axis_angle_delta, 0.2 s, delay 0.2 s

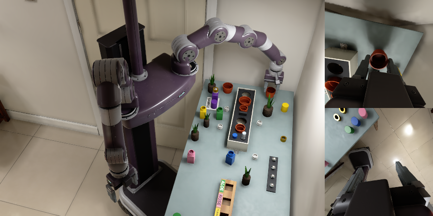R 300 -403 1054, 0 0 -100, 0 -100 0, 94. L 299 636 872, 0 1 -100, 87 50 1, 51. Base. Camera 954 -762 2210, -53 47 -71, 70 71 -5

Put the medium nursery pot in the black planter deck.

right position: 0.0 0.0 0.0; rotation: 0.83 -0.56 0.01 0.1
left position: -1.3 -1.8 8.2; rotation: -0.89 0.45 0.04 0.1; gripper: 4.8
base: 0.0 0.0 0.0
